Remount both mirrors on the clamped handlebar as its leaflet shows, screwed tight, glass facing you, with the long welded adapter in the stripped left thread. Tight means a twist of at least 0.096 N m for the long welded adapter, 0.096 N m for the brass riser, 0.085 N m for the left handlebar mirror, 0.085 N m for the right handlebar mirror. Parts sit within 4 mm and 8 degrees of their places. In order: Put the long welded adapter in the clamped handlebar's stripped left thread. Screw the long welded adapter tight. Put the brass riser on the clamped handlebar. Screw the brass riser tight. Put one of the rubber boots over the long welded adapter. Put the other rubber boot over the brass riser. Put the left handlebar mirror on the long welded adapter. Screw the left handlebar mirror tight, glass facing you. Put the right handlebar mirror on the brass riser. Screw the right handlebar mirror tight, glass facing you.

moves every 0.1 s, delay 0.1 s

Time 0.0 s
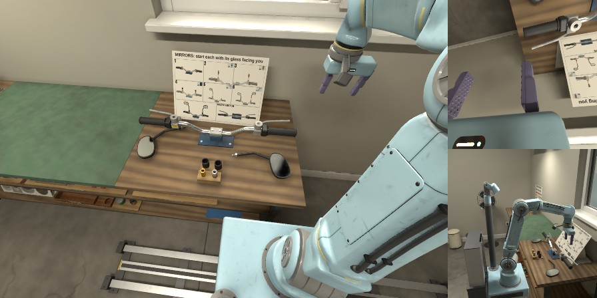C554 R570580356500600500401500513072e553517277

hold
B500505500
B500517500
B500530500
B500534500
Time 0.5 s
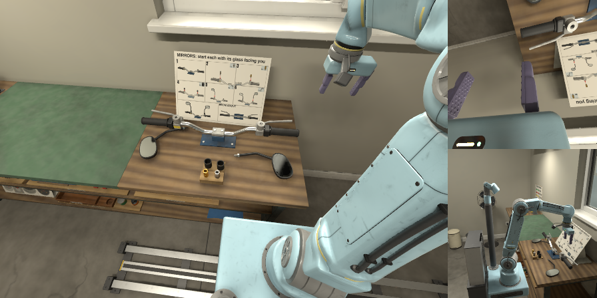C554 R570580356500600500401500513072e555517277

B499526500
hold
hold
hold
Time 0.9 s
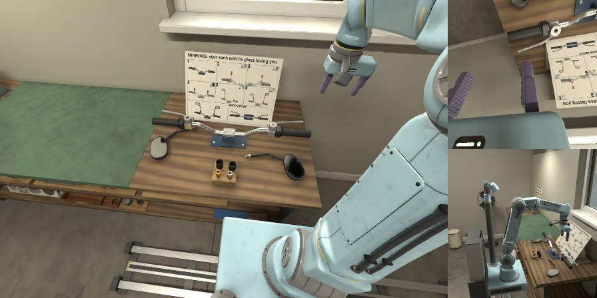C554 R570580356500600500401500513072e554517277

hold
hold
hold
R495504498500495500460
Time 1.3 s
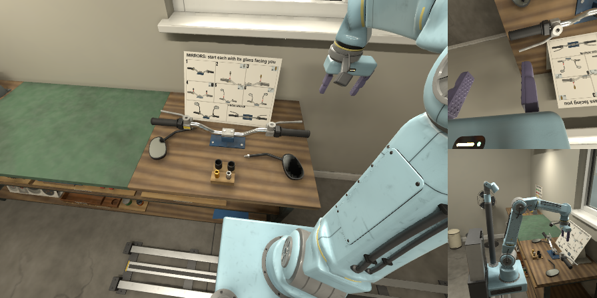C554 R570580356500600500401500513072e553517277

R487508495500488500500
R476515490500478500500
R467522485500468500500
R461527482500461500500
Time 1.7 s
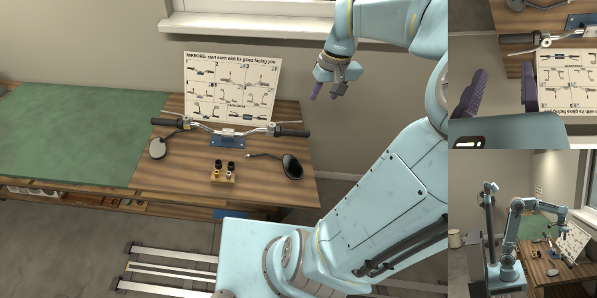C554 R562585353500600500401500488042e552516275

R458529480500457500500
R457529479500456500500
R458529479501456500500
R459530479501456500500
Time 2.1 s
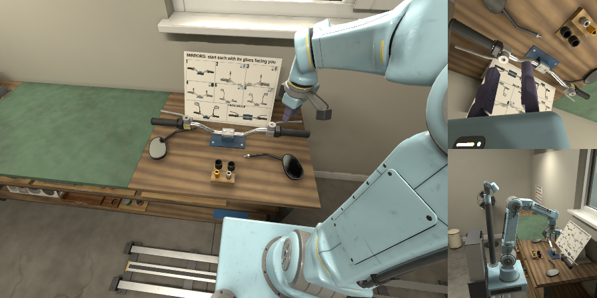C554 R543598345500600500429500430032e548515270

R460530479500456500500
R461530480500456500500
R462530481500456500500
R462530481500456500500
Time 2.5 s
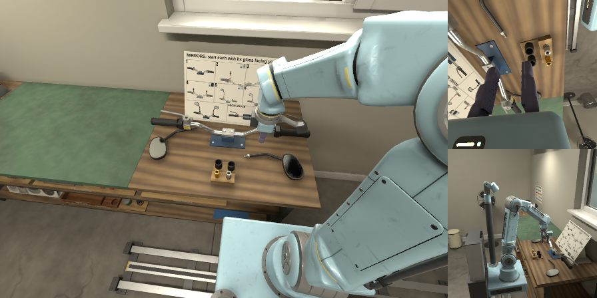C554 R526611336501600500489501401032e545515270

R463530482500456500500
R465530484500457500500
R466530485500459501500
R472530489500466501500
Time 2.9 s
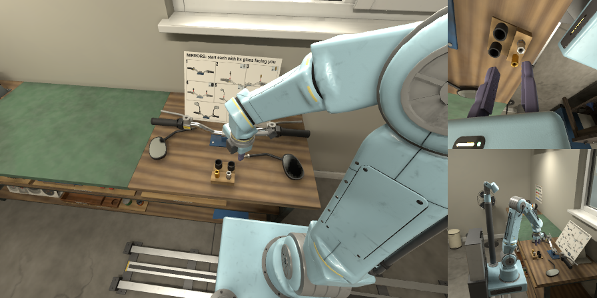C554 R509625328501600500553500415032e543517278

R479529492500474500500
R487522495500485500500
R494514498500493501500
R499507499
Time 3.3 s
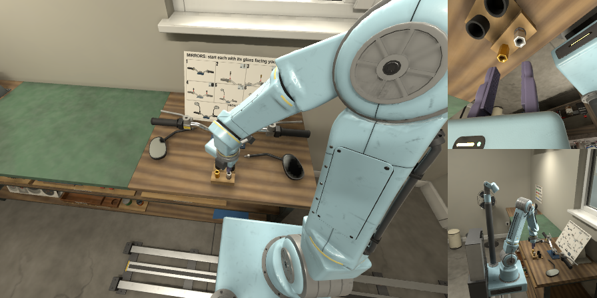C554 R501636325500600500579500439032e540521291

R500502500500500500500
hold
hold
hold
hold
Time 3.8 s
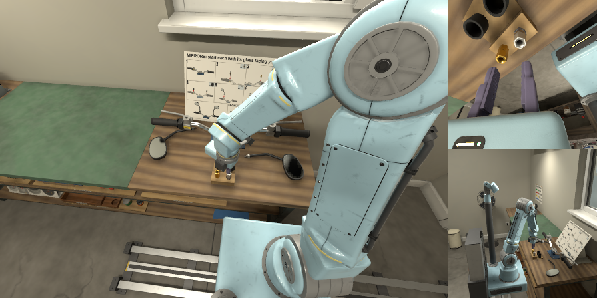C554 R501637325500600500579500439032e539521292

R502504501
R505509502
R508513502
R510515501500499500500
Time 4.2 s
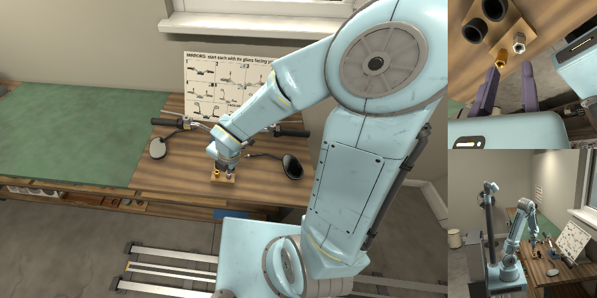C554 R503640326500600500579500439032e539522295

R507517501
R502517501
R500519500
R500519500
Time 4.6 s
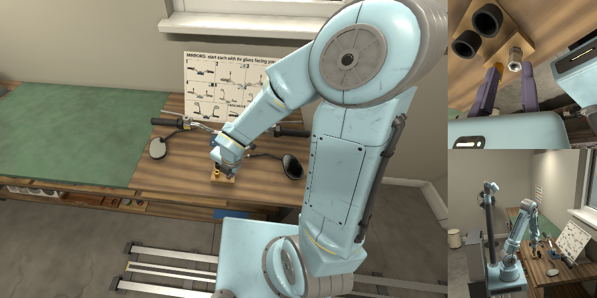C554 R505647326500600500580500440032e538524299

R499514501
R498507501
hold
R499501501
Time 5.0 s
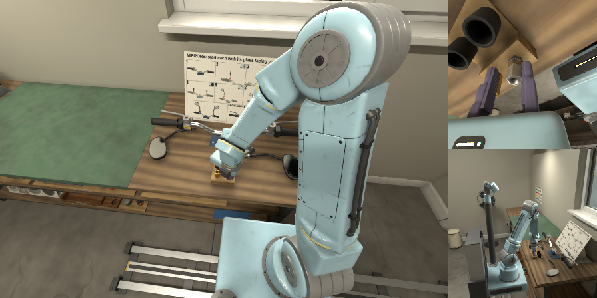C554 R504652326500600500580500440032e534527304

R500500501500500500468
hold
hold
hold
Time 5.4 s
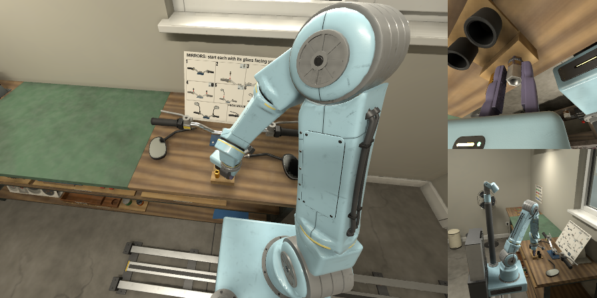C554 R504652326500600500580500440017e534528305

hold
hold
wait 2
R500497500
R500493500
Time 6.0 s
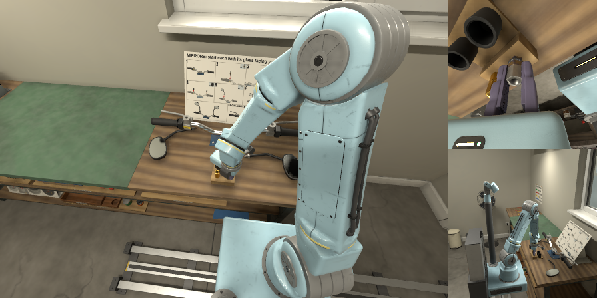C554 R504652326500600500580500440017e534528305

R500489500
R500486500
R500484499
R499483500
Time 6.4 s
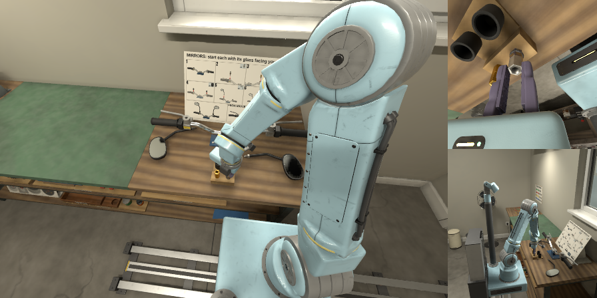C554 R504646326500600500580500439018e537525301

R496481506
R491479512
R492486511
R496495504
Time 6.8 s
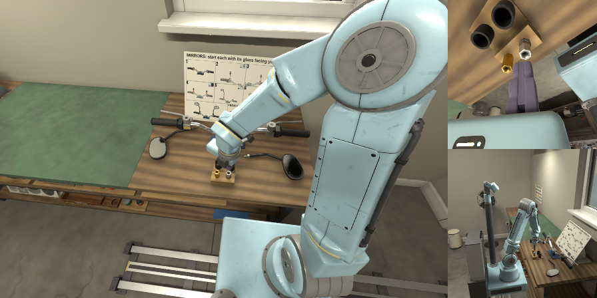C554 R502638329500600501580500440000e540523296

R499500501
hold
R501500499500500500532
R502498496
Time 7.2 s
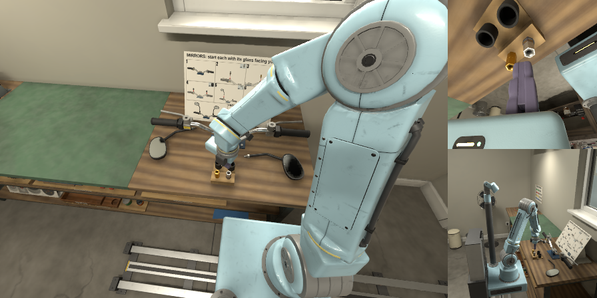C554 R502638330500600500580500440000e540523296

R504498494
R506501492
R507505491
R506507492
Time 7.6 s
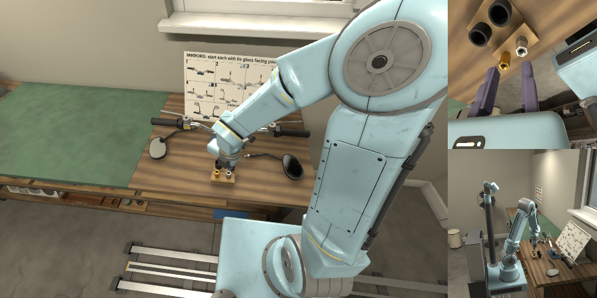C554 R504638327500600500580500440032e541522294

R503506495
hold
R500501500
hold
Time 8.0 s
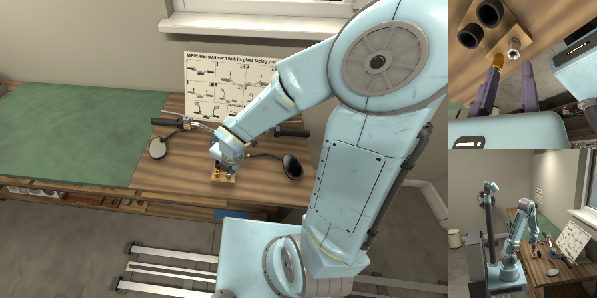C554 R505640325500600500580500440032e540522294

hold
R500506501500499500500
R501514502
R501521502
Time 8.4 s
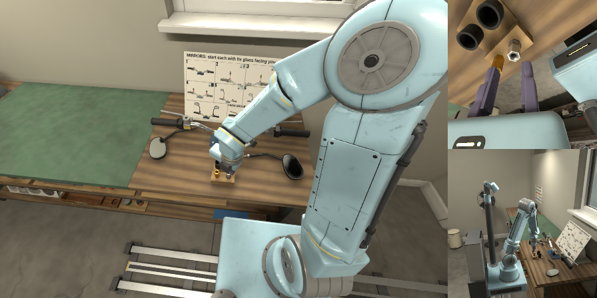C554 R505643326500600500580500440032e539523297

R500524501
R499520501
R499511502
R499504501
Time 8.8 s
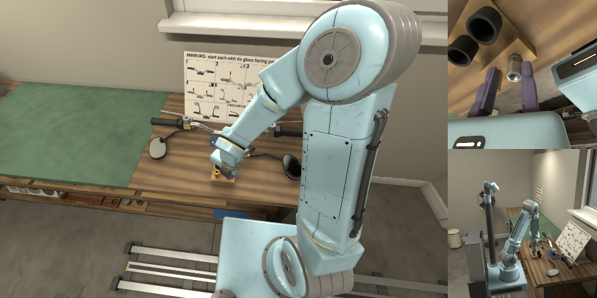C554 R505651326500600500580500440032e535527304

hold
hold
R500500500500500500468
hold
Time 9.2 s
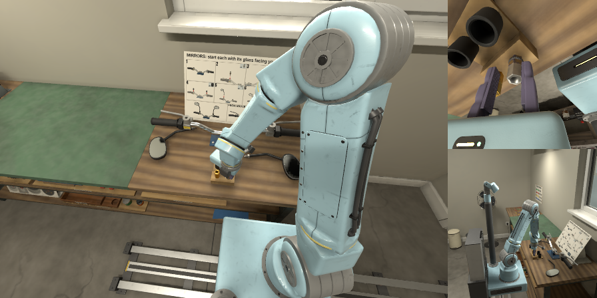C554 R504651326500600500580500440029e535527304

hold
hold
hold
hold
